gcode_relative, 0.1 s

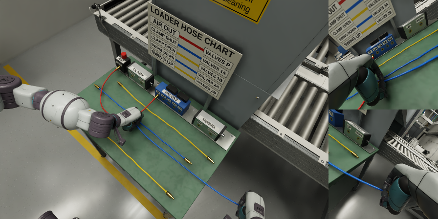R 737 -563 890, 0 0 -100, 100 8 0, 0, tips 23 48 134, 28 66 136, 9 56 78. L 722 21 870, 15 0 -99, -99 -4 -15, 0, tips 24 -47 133, 28 -64 135, 8 -54 91. Base. Camera 461 -324 1746, 42 29 -86, 65 -76 6

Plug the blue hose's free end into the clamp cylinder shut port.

T1 G91 G1 X0.2 Y16.7 Z11.4 A0.0 B-0.5 C2.0 S0.0
T2 G91 G1 X0.8 Y3.3 Z10.6 A0.5 B-0.1 C-2.8 S0.0
T2 M100 (thumb) 0.0 3.0 2.6
T2 M100 (index) 0.2 -2.5 3.3
T2 M100 (middle) 0.0 0.2 -1.5
